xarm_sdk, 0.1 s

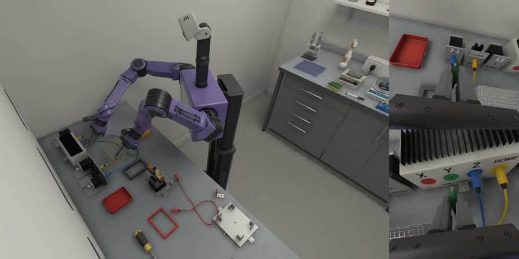R 677 -74 904, 56 30 -77, 48 -88 0, 14. L 511 139 987, 70 39 -60, 49 -87 0, 13. Base. Camera 341 984 1933, -19 -70 -69, -97 23 3
right.set_servo_cartesian([677.5, -74.3, 904.5, -180.0, -39.2, 28.6])
right.set_gripper_position(122)
left.set_servo_cartesian([511.2, 139.1, 987.1, 180.0, -53.0, 29.0])
left.set_gripper_position(118)
base.move(0.0, 0.0, 0.0)

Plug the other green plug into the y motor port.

right.set_servo_cartesian([682.7, -72.6, 903.6, -179.9, -37.1, 28.6])
right.set_gripper_position(63)
left.set_servo_cartesian([511.7, 138.9, 987.1, 180.1, -53.0, 29.0])
left.set_gripper_position(5)
base.move(0.1, 0.0, 0.0)
